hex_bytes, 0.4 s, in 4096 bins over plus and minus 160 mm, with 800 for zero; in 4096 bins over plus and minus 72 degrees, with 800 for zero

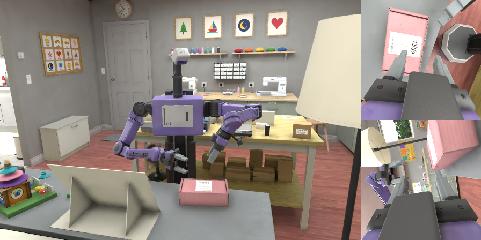R 9 567 1263, 74 6 -67, -4 100 4, 59. L 137 495 1191, -47 88 4, 9 0 100, 60. Base. Camera 1465, -1 25 97, 100 2 0

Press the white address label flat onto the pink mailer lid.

done
